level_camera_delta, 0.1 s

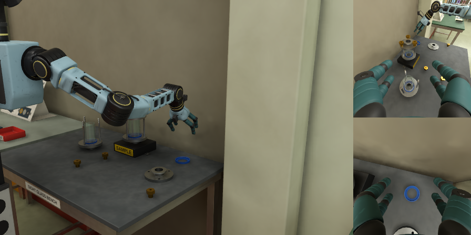R 33 456 1476, 23 83 51, 91 1 -42, 84, tips 19 -50 131, 19 50 131, -19 50 131, -19 -50 131. L -496 294 1647, 85 50 -19, -22 0 -98, 78, tips 18 47 131, 19 -47 131, -19 -47 131, -19 47 131. Base. Camera 617, 0 27 96, 100 0 0

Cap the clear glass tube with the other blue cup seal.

R498564500500523499501t500501500i500500500m500501500r500500500 L500500500500500500501m500499500r500500500 B500500500
